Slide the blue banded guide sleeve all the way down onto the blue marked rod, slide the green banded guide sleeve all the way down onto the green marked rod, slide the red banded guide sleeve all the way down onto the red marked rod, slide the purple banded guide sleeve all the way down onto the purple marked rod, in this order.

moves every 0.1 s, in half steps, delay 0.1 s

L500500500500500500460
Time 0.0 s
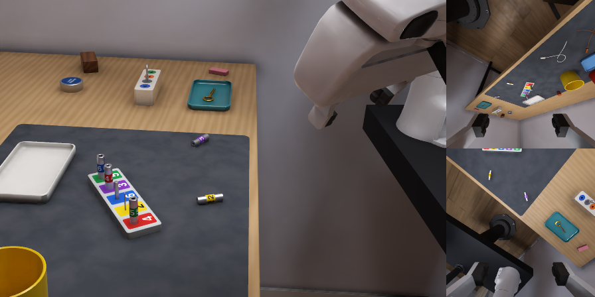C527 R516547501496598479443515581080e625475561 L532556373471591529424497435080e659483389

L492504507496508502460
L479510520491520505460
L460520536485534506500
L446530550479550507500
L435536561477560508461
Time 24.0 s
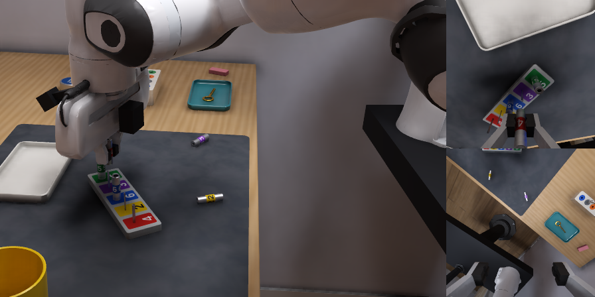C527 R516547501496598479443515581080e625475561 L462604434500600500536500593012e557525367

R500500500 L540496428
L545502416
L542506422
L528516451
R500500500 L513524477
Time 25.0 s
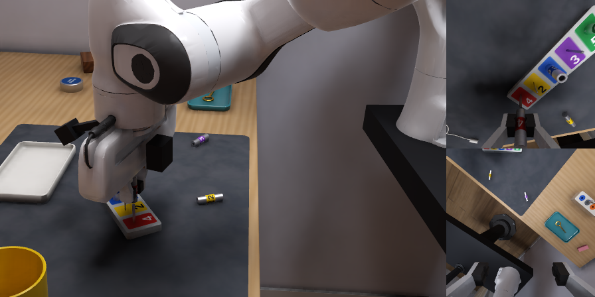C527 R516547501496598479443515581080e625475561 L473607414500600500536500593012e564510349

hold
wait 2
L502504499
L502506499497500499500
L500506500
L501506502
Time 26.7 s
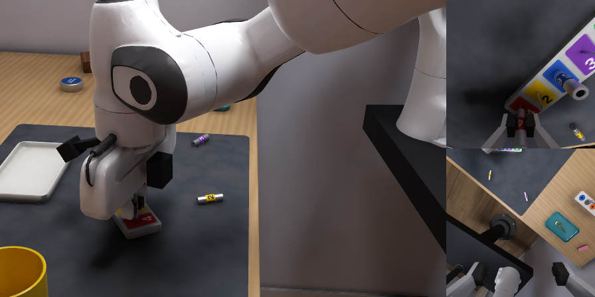C527 R516547501496598479443515581080e625475561 L473613414500600499536501593012e562514349

L500510500
L500510500
L500508500
hold
hold
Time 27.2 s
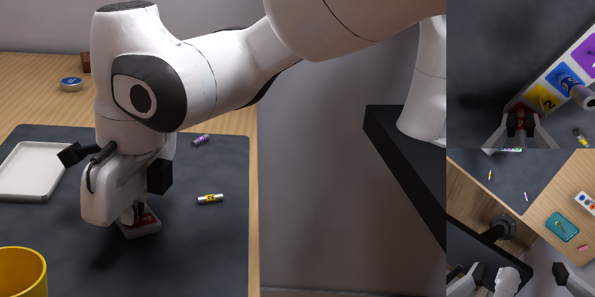C527 R516547501496598479443515581080e625475561 L473616414500600499536501593012e561515350

L500502500500500500510
hold
hold
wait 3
L500496500
L500482500502500499500
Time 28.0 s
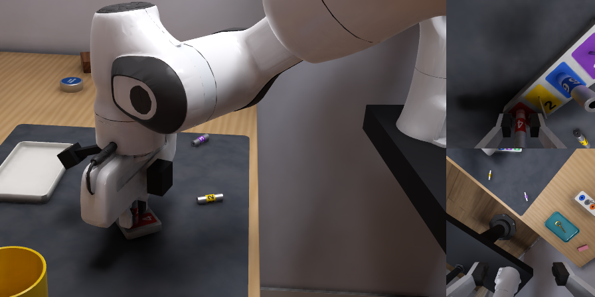C527 R516547501496598479443515581080e625475561 L473616414500600499536501593022e561515350

L501466502502498499508
L502446508504494498500
L504438520506488494500
L509454541512474489500
L515480560518462483500
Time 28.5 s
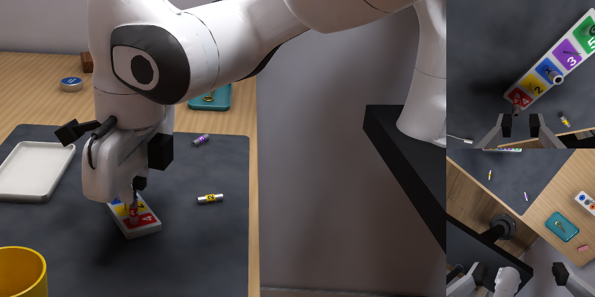C527 R516547501496598479443515581080e625475561 L474605416502600502531497595022e563511349

L520498569520458478500e486524508
L519500567519458476500e483528507
L517500568518458474500
L518498570518458474500
L517500568516460471500
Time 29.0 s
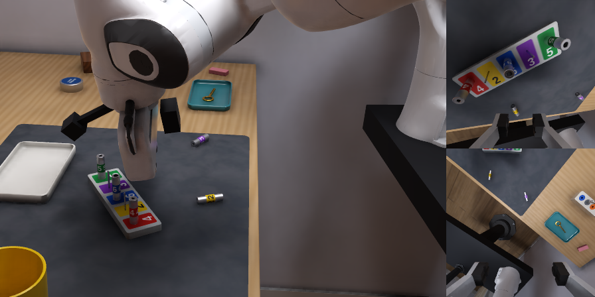C527 R516547501496598479443515581080e625475561 L479603433517596523490479597030e560516352

L516500567515460469500
L517500568514462467500
L517498568511464466500
L517500568510464465500
L518498570509464463500e487538518
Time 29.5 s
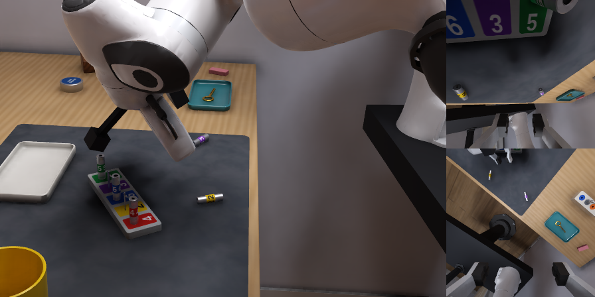C527 R516547501496598479443515581080e625475561 L483602452532584544447477582030e557523358

L517498568510466460500
L518502566508470461500
L519514560506478469500
L520524553505484477500
L515530535
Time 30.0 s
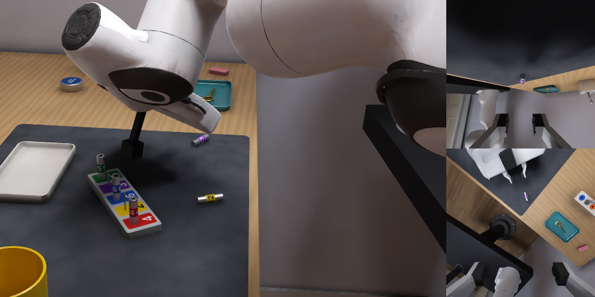C527 R516547501496598479443515581080e625475561 L488603471543568560421496561030e554533365

L509524520501498497500
L505512509
hold
hold
hold
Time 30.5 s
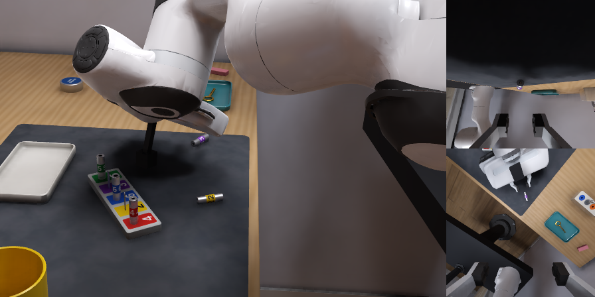C527 R516547501496598479443515581080e625475561 L491608476544564562418500558030e554538368

L500500500
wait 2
L502508504
L507516508500504500500
L511526512500506500500
L510530515500506500500
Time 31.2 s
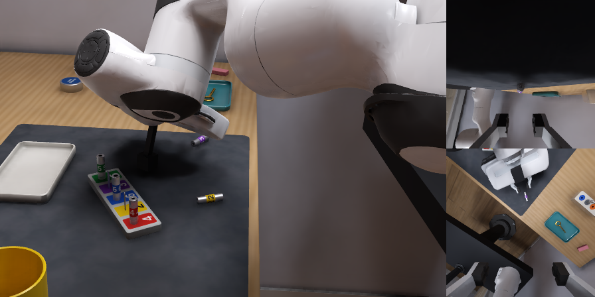C527 R516547501496598479443515581080e625475561 L492610477545565561419500559030e553539369

L511530517
L513528516500502500500
L508518511
L508514510
L503506505
